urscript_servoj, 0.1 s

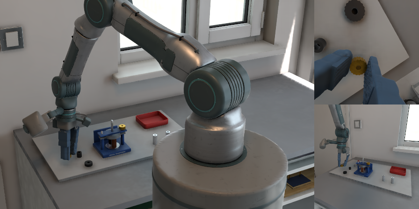R joints -19 65 85 13 34 -31, 579 226 54, -10 10 -99, -62 77 14, 22. Torso joints 370. Base. Camera -915 680 977, 80 -43 -43, -47 -88 1
servoj([-0.3380, 1.1425, 1.4832, 0.2283, 0.5884, -0.5341])
rq_move(192)
set_torso([0.370])
set_base([0.000, 0.000, 0.0000])

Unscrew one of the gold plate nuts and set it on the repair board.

servoj([-0.3495, 1.1802, 1.4861, 0.2831, 0.5135, -0.3861])
rq_move(218)
set_base([0.000, 0.000, 0.0001])
